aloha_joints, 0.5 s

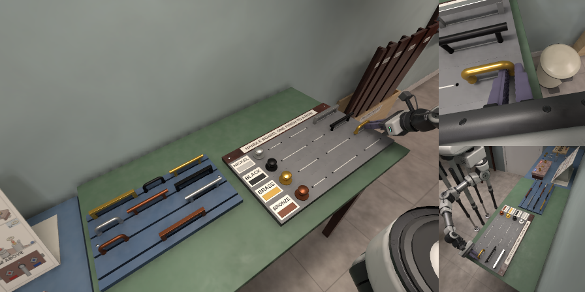R joints 116 81 -94 80 -63 45 -51, 560 -580 43, 76 -4 -65, -1 -100 5, 10. Torso joints 619. Base. Camera 310 203 613, 63 -32 -71, -53 -85 -8
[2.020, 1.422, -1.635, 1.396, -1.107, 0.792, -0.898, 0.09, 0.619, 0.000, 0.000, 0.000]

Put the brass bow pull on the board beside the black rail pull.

[2.017, 1.413, -1.639, 1.391, -1.110, 0.788, -0.905, 0.00, 0.619, 0.000, 0.000, 0.000]
